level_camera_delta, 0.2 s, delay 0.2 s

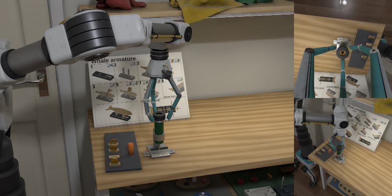R 34 487 1066, -1 100 0, -98 -1 21, 54, tips 0 -33 199, 29 17 199, -29 17 199. Camera 639, 0 37 93, 100 1 0

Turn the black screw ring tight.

R500500500500381500500t500500500i500500500m500500500
